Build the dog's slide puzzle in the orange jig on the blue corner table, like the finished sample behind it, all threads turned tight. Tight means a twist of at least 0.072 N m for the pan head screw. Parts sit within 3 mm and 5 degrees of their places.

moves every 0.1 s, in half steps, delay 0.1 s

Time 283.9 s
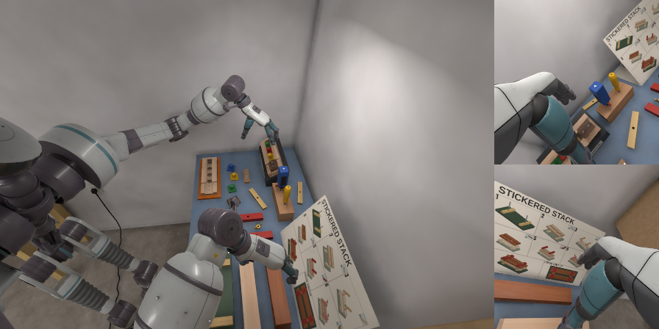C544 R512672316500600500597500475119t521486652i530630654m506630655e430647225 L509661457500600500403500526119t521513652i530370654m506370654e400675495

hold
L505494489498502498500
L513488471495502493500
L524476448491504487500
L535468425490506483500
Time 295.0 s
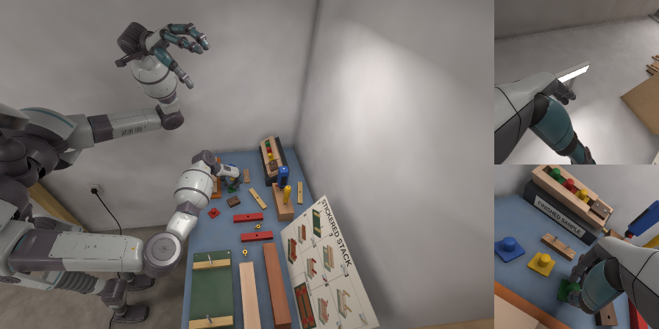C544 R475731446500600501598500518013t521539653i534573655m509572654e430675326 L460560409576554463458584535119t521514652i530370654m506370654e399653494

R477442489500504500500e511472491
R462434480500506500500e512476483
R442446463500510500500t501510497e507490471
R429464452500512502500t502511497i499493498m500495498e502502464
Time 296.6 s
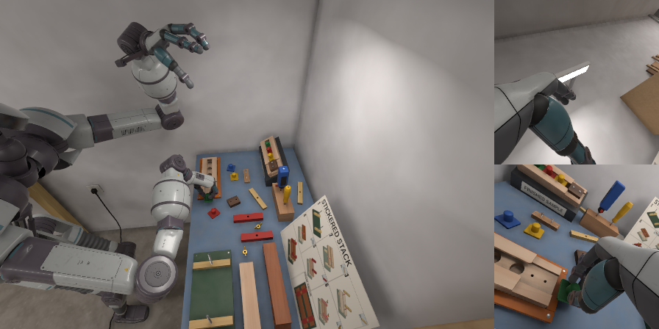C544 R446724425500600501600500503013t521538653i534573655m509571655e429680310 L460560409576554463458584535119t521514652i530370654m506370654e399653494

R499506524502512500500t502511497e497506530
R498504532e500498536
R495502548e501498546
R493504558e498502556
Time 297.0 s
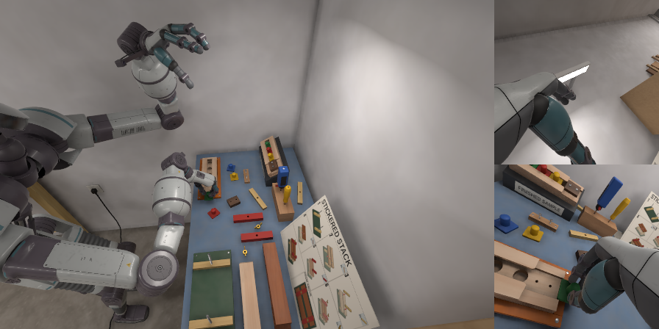C544 R446725431500600502600500495012t522539653i534572655m509571654e428681317 L460560410576554463458584535119t521514652i530370654m506370654e399653494

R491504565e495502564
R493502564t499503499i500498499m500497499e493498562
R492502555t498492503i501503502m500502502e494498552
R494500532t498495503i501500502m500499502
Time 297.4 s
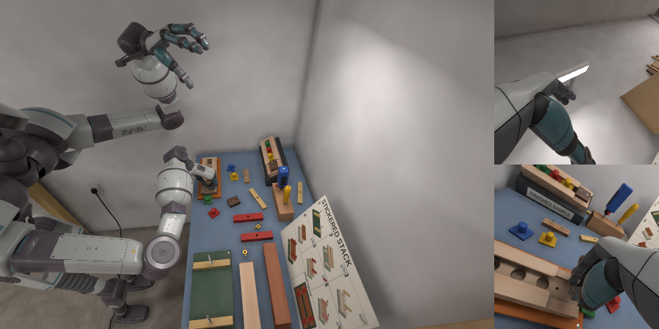C544 R445726444499600502600501495000t523549650i533566653m509567653e427681330 L461560410576554463458584535119t521514652i530370654m506370654e399653494

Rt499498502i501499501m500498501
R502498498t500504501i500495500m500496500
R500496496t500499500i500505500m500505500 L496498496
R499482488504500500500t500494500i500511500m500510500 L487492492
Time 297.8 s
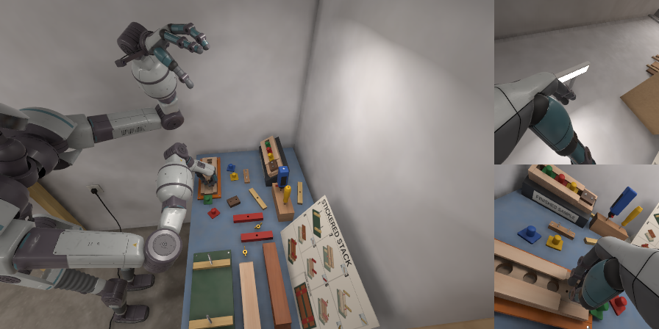C544 R445726446500600502600500495000t522546653i534566655m509566654e427681331 L460560409576554463458584535119t521514652i530370654m506370654e399653494

R500468468510500501500t500490500i500517501m500513500 L472480485
R504474428522498504500t500489500i500513500m500512500e504514392 L451466474
R506488394532498506500t500489500i500510500m500512500e492528340 L442462465
R507498384536498506500t500491500i500507499m500510500e476534322 L451468466
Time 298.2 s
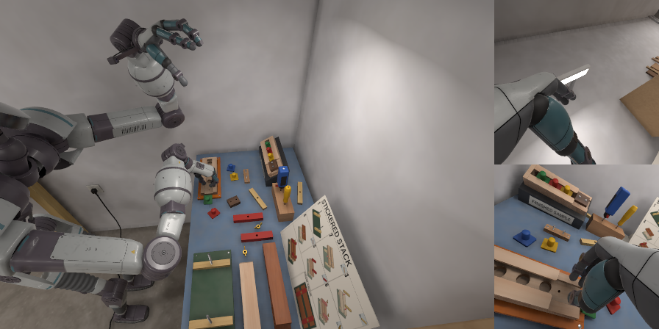C544 R445721437498599512600502496025t521535653i534582655m509580654e427683312 L453556407576553462458584535119t521514652i530370654m506370654e401646493

R505504400534498506500t500494500e465532343 L468478476
R503524434522498504500e466528390 L485490492
R502534466512498503500e475522439
R501524490
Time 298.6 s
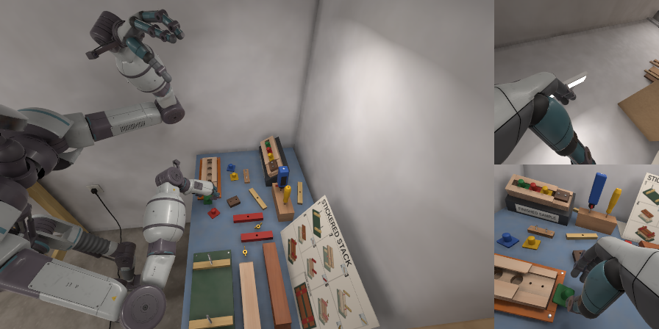C544 R445723420495595532600505499039t521528653i534588654m509588654e421689288 L447552401576554463458584535119t521514652i530370654m506370654e403642492

hold
hold
hold
L500500500
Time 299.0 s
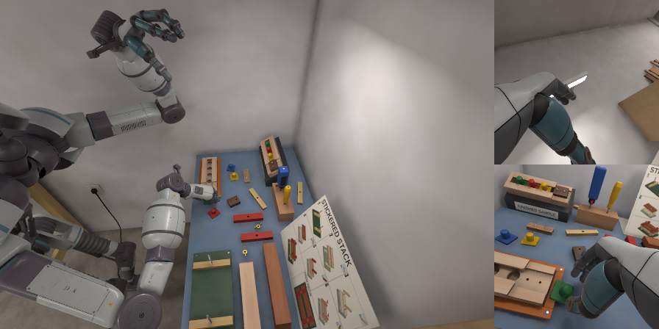C544 R446725419495594533600506499040t521528653i534588654m509589654e420689287 L447552403576554463458584535119t521514652i530370654m506370654e403642492

hold
hold
hold
L500500500
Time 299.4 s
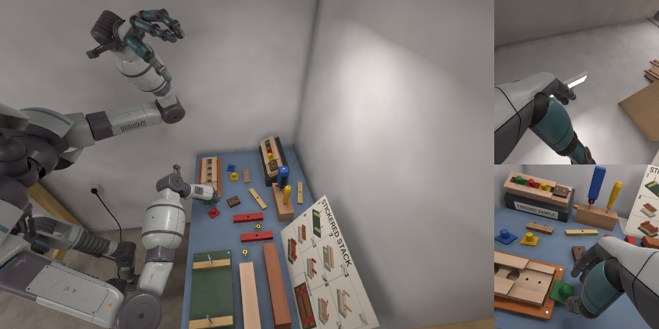C544 R446725419495594532600506499040t521528653i534588654m509589654e420689287 L447552403576554463458584535119t521514652i530370654m506370654e403642492

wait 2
R501508512t500503500i500498500m500498500
R502518522t500506500i500496500m500496500
R502528522i500496500m500496500
R500528514t500505500i500496500m500496500
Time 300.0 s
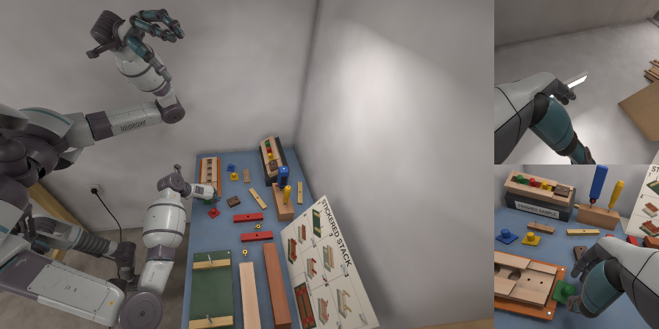C544 R446728422495594532600506499033t521532653i534585654m509586654e420691290 L447552403576554463458584535119t521514652i530370654m506370654e403642492

R499518506t500504500i500496500m500496500 L500500500
R500506502t500504500i500496500m500496500
R500500500t500504500i500496500m500496500
Rt500504500i500496500m500496500
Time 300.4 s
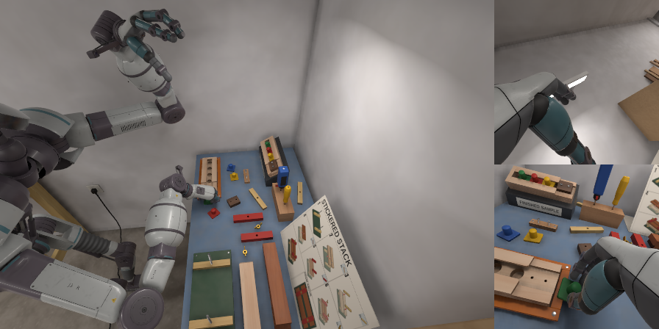C544 R446731423495594532600506499024t522537653i534581654m509581654e419692291 L447552403576554463458584535119t521514652i530370654m506370654e403642492

Rt500504500i500496500m500496500
Rt500504500i500496500m500496500
Rt500504500i500495500m500496500
Rt500499500i500501500m500496500
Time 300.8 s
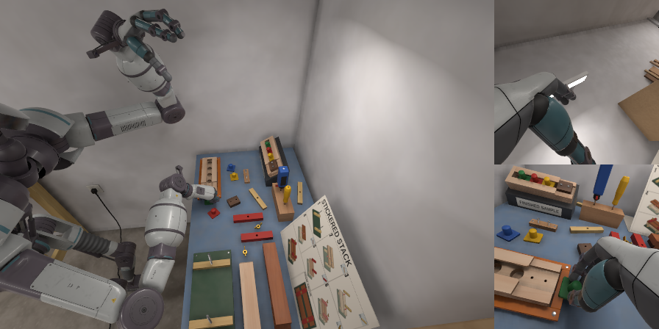C544 R446731423495594532600506499016t522540654i534577655m509576654e419692291 L448552403576554463458584535119t521514652i530370654m506370654e403642492

Rt500502500i499499500m501500500
Rt500507498i499497499m500498499
R500500500t501512496i499494498m500497498
R500490498496500500500
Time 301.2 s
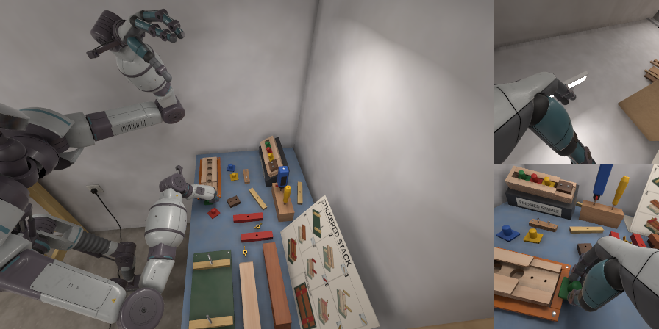C544 R446731423495594532600506499014t521541654i534576655m509576654e419692291 L448552403576554463458584535119t521514652i530370654m506370654e403642492

R500482498490500497500i499494498m500495498e516478516
R502480502486498496500t501511497
R502484504482498496500
R501486508478498498500t501510498
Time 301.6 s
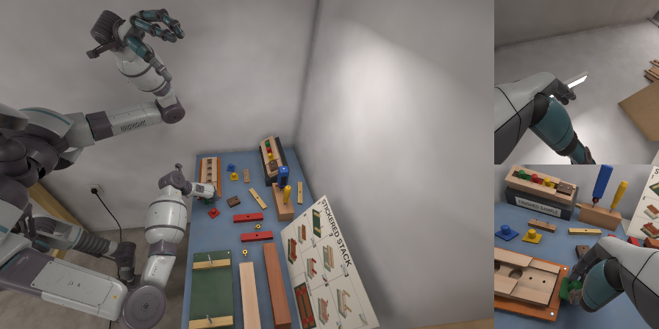C544 R446728423496597526600504499013t521542653i534576654m509575654e423688295 L447552403576554463458584535119t521514652i530370654m506370654e403642492

R501484510474498495500
R500482514474496495500
R500482514476496495500
R500490514480498498500e517472546
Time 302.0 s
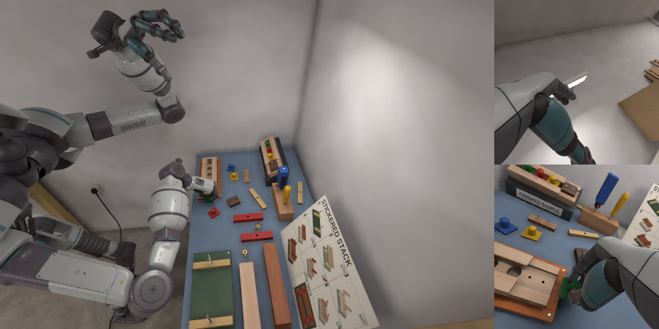C544 R446725424499600509600501501013t521542653i534576654m509575654e427683305 L448552403576554463458584535119t521514652i530370654m506370654e403642492

R499500512484498498500e512480536
R499504506e506490519
hold
hold
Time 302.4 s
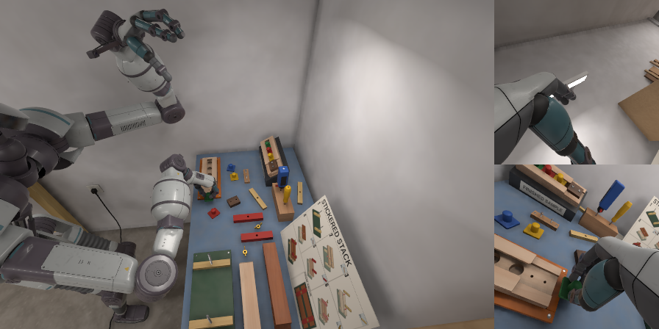C544 R446724426500600500600500502013t521542653i534576654m509575654e429680310 L448552403576554463458584535119t521514652i530370654m506370654e403642492

hold
R498506504498508500500
R495512511498516502500
R493512523498512502500
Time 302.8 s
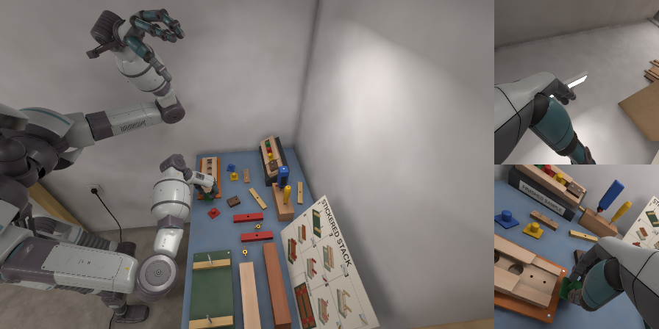C544 R446725426500600500600500498013t521542653i534576654m509575654e428681313 L447552402576554463458584535119t521514652i530370654m506370654e403642492

R496508534
R495504544
R494504554e498498554
R494502556e498494556
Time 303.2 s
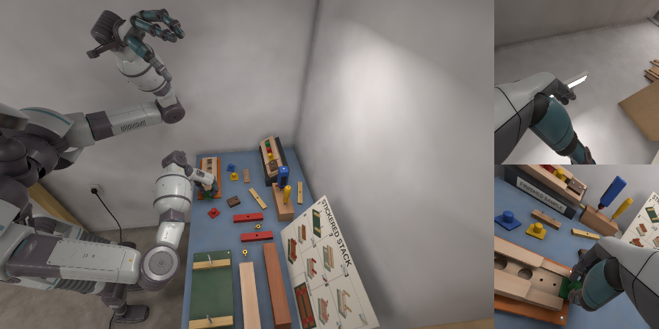C544 R445727433499600499600501494013t521542653i534576654m509575654e427682323 L448552403576554463458584535119t521514652i530370654m506370654e403642492

R494500552e496496550
R494500532e496498532
hold
R500500500
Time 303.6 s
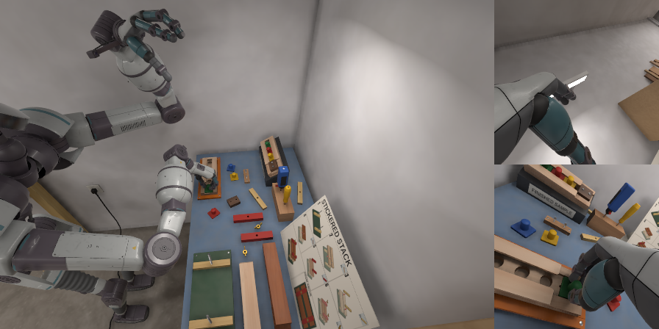C544 R444727442499600499600501494013t521542653i534576654m509575654e427681330 L447552403576554463458584535119t521514652i530370654m506370654e403642492

hold
Rt501508498i499496499m499496499
Rt500503500i500499500m500499500
R500500500500502500500t500499500i500501500m500501500
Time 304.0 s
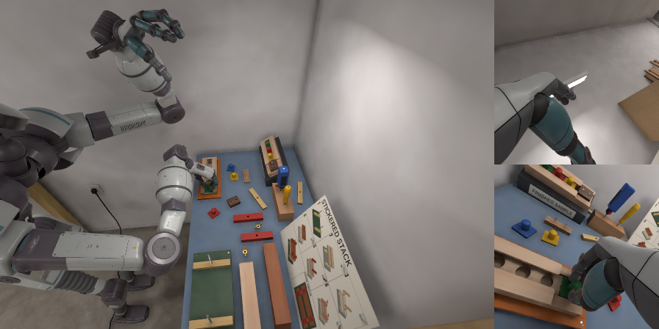C544 R444727442499600499600501495014t521542653i534576655m509575654e427681329 L448552403576554463458584535119t521514652i530370654m506370654e403642492

hold
R500498500500500500500t500499500i500501500m500501500
R502486498t500499500i500501500m500501500
R502472496500500500500t500497500i500503500m500503500
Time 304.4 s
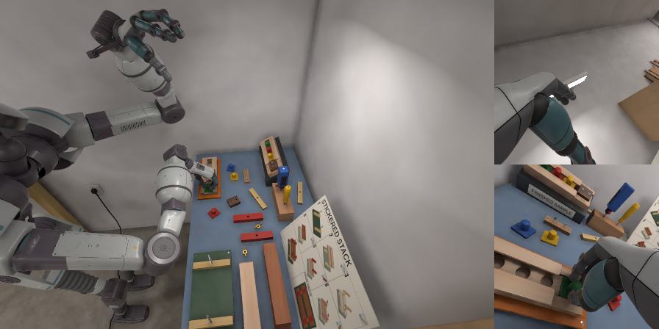C544 R444727442499600499600501494017t521540654i534578655m509577655e427681330 L448552403576554463458584535119t521514652i530370654m506370654e403642492

R504464480500506500500t500492500i500507500m500507500e509484489
R509466459500514500500t500490500i500509500m500510500e519468474
R518482430500522500500t500491500i500508500m500509500e530446451
R522500408500530500500m500505500e536430434
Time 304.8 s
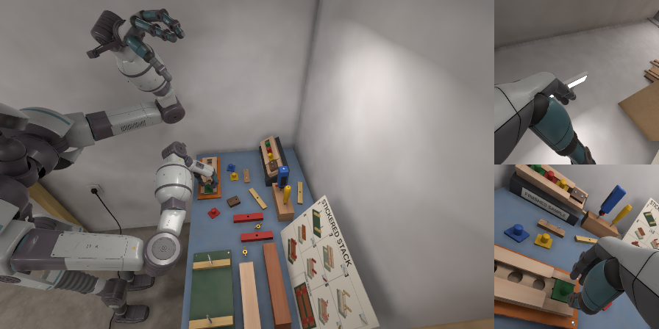C544 R445720437499600500599501488033t521532654i534585655m509585655e430675324 L447552403576554463458584535119t521514652i530370654m506370654e403642492

R528508394500534500500e535420425
R526504392500534500500e530414427
R525500400500532500500e524416434
R520502412500528502500e516426445
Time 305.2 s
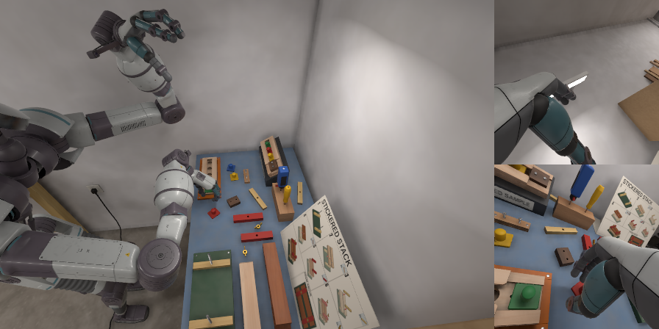C544 R450721416500600501594500466040t521528654i534588655m509588655e437658309 L448552403576554463458584535119t521514652i530370654m506370654e403642492

R515516437500520502500e512444467
R510526463498512502500e508460487
R504524484498506502500e504480500
hold
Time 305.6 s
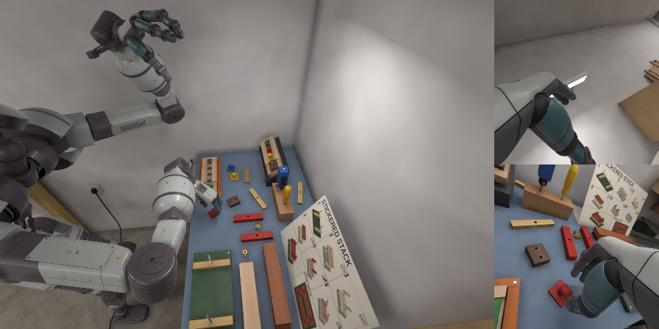C544 R453724404500600501589501454040t521528654i534589655m509588655e438650304 L448552402576554463458584535119t521514652i530370654m506370654e403642492

hold
hold
R503510510t500504500i500498500m500498500
R508524519t500508500i500495500m500495500
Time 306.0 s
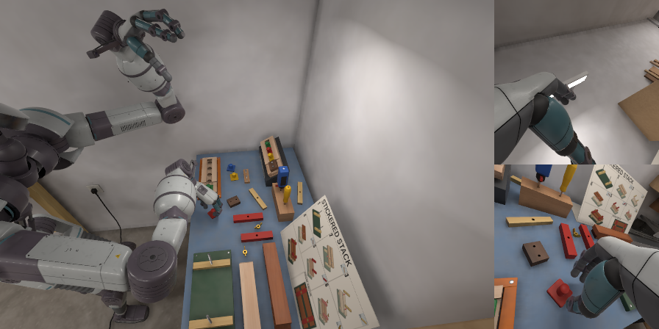C544 R453725404499600501589501454040t521528654i534588655m509588655e438650305 L447552403576554463458584535119t521514652i530370654m506370654e403642492

R506532519i500495500m500495500
R505530511498498498500t500506500i500495500m500495500
R502520504t500505500i500495500m500495500
Rt500505500i500495500m500495500
